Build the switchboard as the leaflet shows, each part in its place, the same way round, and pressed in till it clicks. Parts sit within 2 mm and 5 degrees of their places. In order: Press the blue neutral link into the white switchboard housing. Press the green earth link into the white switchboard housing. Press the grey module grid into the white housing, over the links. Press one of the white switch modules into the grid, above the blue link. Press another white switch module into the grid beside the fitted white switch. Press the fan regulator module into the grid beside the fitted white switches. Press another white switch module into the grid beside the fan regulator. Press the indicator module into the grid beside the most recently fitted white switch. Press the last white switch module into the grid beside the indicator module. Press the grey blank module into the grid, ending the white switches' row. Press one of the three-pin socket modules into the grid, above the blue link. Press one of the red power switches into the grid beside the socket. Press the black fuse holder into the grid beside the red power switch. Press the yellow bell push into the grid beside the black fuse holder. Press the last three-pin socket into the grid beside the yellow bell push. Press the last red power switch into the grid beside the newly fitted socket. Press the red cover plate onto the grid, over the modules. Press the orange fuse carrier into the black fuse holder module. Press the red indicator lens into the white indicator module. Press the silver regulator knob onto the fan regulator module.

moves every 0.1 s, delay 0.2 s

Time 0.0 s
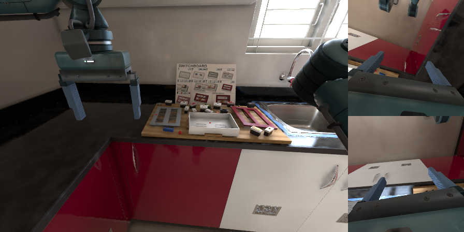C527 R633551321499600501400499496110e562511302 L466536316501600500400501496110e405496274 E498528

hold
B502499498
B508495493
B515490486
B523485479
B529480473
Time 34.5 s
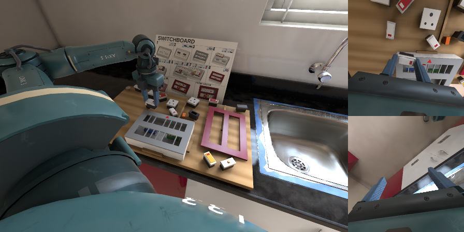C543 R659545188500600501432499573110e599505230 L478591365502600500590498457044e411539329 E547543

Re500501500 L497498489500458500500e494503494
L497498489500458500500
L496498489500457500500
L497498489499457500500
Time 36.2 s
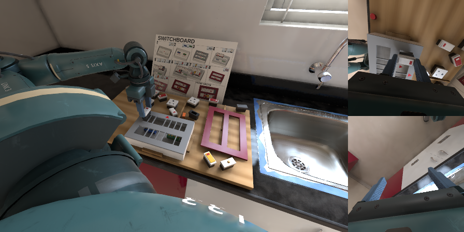C543 R659544188500600501432499573110e599505230 L474593353501600500534500594044e405540321 E547543

L500513500
L500512500
L500512500
L500512500
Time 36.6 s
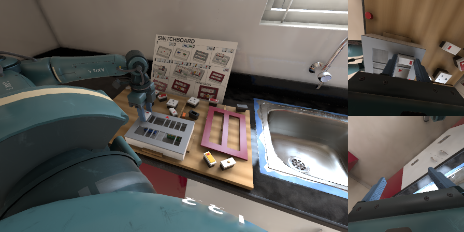C543 R659544188500600501432499573110e599505230 L474599353501600500534500594044e405539321 E547543

L500512500
hold
hold
hold
L500506500
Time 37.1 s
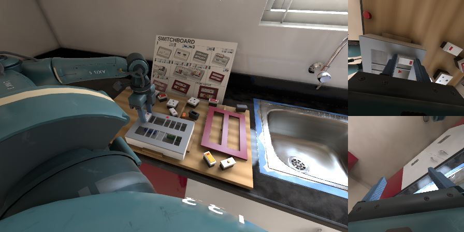C543 R659545188500600501432499573110e599505231 L474600353501600500534499594044e405539322 E547543

L500502500500500500510
L500501500500500500508
hold
hold
L500497500
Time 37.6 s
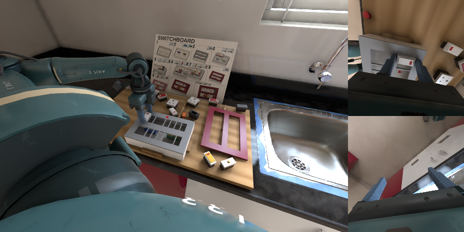C543 R659544188500600501432500573110e599505230 L474600353501600500534500594052e405539321 E547543

L500483502
L500470505500501500500
L500473512500502500500
L500482520500503500503
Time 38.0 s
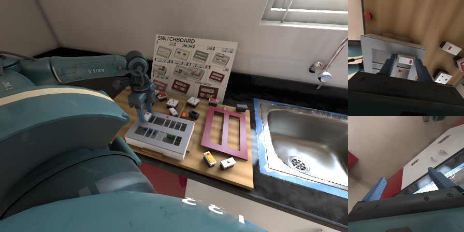C543 R659544188500600501432500573110e599505230 L474597353501600500534500594052e405539321 E547543

L499494530500505500500
L498504538500506500500
L498513545500507500500
L498520548500508500500
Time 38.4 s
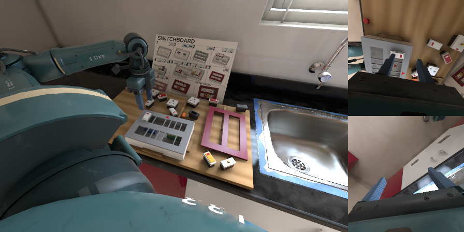C543 R659544188500600501432499573110e599505230 L474589362502600500539500592055e407539324 E547543

L498524541500507500500
L499523529501504500500
L499515515
L499505505501501500500
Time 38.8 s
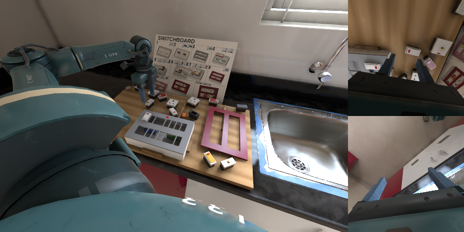C543 R659544188500600501432499573110e599505230 L473596381502600499549500587055e415539332 E547543

hold
hold
L500511499
L500519499
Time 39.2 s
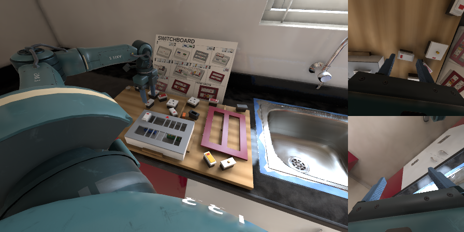C543 R659544188500600501432499573110e599505230 L473600385502600499550500586055e417539334 E547543

L500515499
L501506500500500500478
hold
hold
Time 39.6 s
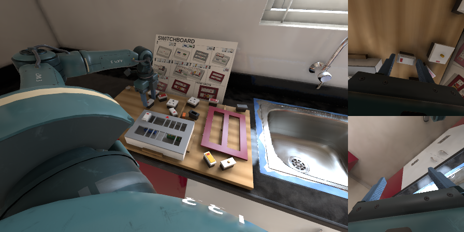C543 R659544188500600501432499573110e599505230 L473605385502600500550500586055e417540334 E547543

hold
L499497500
L500485499500503500500
L501474497500508500500
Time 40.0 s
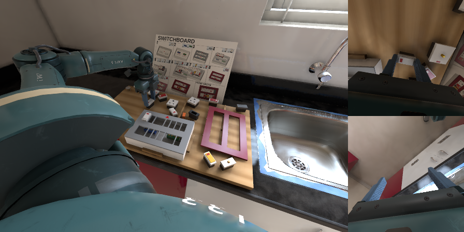C543 R659544188500600501432499573110e599505230 L473606385502600500550500586044e417540334 E547543

L501474493500516500500
L502480490500524500500
L502488488500531500500
L503493485500537500500
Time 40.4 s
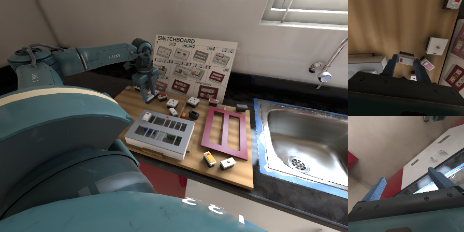C543 R659544188500600501432499573110e599505230 L473597383502600500561499579044e416539333 E547543

L504495484500540500500
L503496484500541500500
L503497483500541500500
Re500499500 L503497483500542500500e495503496
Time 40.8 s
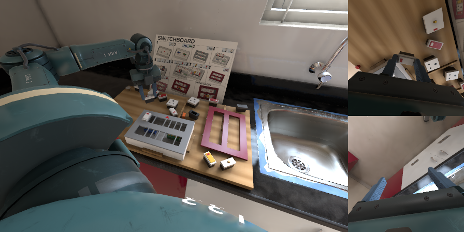C543 R659544188500600501432499573110e599505230 L474593377502600500593499536044e414539331 E547543

L503496484499542500500
L504496484499541500500
L503497483500541500500
L503496484500542500500
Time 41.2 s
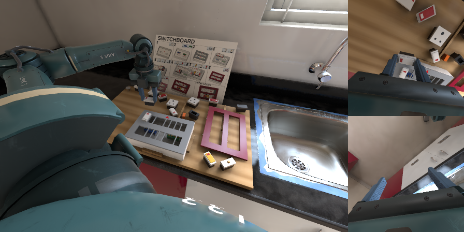C543 R659545188500600501432499573110e599505230 L476591370502600500596498473044e411539329 E547543

L503496484500542500500
L504497484500541500500
L504497483500541500500
L503496483499542500500
